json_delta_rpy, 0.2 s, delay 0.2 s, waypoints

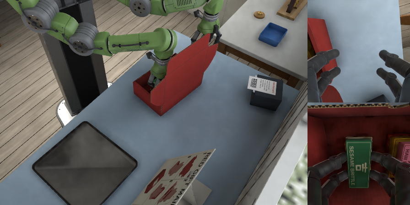R 455 177 63, 0 0 -100, -16 99 0, 35, tips 18 -25 147, 18 26 146, -18 25 146, -18 -26 146. L 415 440 127, 0 0 -100, 0 100 0, 68, tips 19 42 147, 18 -41 147, -18 -42 147, -18 42 147. Base. Camera 1072 -293 976, -49 34 -80, 56 83 1

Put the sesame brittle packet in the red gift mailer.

{"right": {"position": {"x": -0.1, "y": 0.6, "z": -0.5}, "grip": 0.31, "thumb": {"thumb_x": 0.0, "thumb_y": -2.9, "thumb_z": 0.3}, "index": {"index_x": 0.0, "index_y": 2.5, "index_z": 0.4}, "middle": {"middle_x": 0.0, "middle_y": 2.6, "middle_z": 0.5}, "ring": {"ring_x": 0.0, "ring_y": -3.0, "ring_z": 0.4}}, "left": {"position": {"x": 0.0, "y": -0.1, "z": 0.1}, "rotation": {"roll": 0.1, "pitch": 0.0, "yaw": 0.5}, "thumb": {"thumb_x": 0.0, "thumb_y": 0.1, "thumb_z": 0.0}, "index": {"index_x": 0.0, "index_y": -0.3, "index_z": 0.0}, "middle": {"middle_x": 0.0, "middle_y": -0.3, "middle_z": 0.0}, "ring": {"ring_x": 0.0, "ring_y": 0.4, "ring_z": -0.1}}, "base": {"forward": -0.2, "left": 0.4, "turn_left": 0.0}}
